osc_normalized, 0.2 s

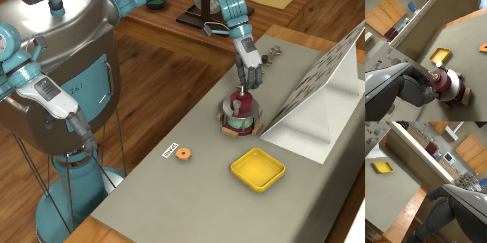R 433 -305 316, 0 0 -100, 100 0 0, 96, tips 15 -12 123, 21 106 124, 4 106 125. L 559 239 135, 0 0 -100, -90 43 0, 13, tips 15 -33 124, 24 -61 125, 6 -61 126. Base. Camera 993 -702 944, -42 60 -68, 83 55 -3

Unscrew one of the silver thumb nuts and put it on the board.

[0.000, 0.000, 0.000, 0.000, 0.000, 0.000, -1.00, 0.000, 0.000, 0.000, 0.000, 0.000, 0.000, 0.000, 0.000, 0.000, 0.001, -0.002, -0.002, 0.003, 0.003, 0.540, 0.99, 0.000, -0.013, 0.000, -0.005, 0.010, -0.001, 0.001, 0.013, -0.004, 0.000, 0.000, 0.000]
